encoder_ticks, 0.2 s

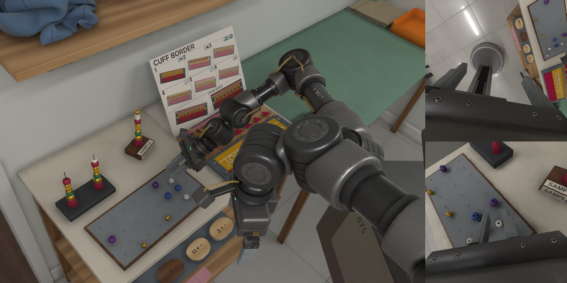R joints 29 87 -61 114 -14 -15 -96, 482 -490 68, 68 19 -71, 27 -96 0, 25. L joints 155 -7 -116 95 -41 61 -154, 382 -57 446, 0 0 -100, 0 -100 0, 110. Torso joints 754. Base. Camera 536 291 1060, -15 -67 -73, -99 9 12
2373,3038,1353,3341,1887,1876,953,25,3817,1963,729,3134,1584,2737,294,110,754,0,0,2048

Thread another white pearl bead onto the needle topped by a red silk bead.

2360,3028,1344,3328,1907,1881,935,25,3817,1963,729,3135,1584,2737,295,110,754,0,0,2048
